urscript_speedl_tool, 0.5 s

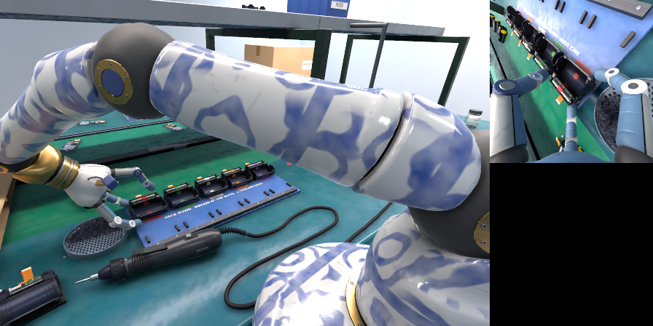R -239 357 499, 57 70 43, -57 71 -40, 80, tips 0 -48 147, 42 24 147, -42 24 147. Base. Camera 399, 1 44 90, 100 -3 0

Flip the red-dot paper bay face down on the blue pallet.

speedl(in_tool([0.000, 0.000, 0.002, 0.00, 0.00, 0.00]), a=5)
rq_move(161)
set_thumb([0.000, 0.019, 0.000])
set_index([-0.014, -0.008, 0.000])
set_middle([0.013, -0.010, 0.002])
set_base([0.000, 0.000, 0.000])
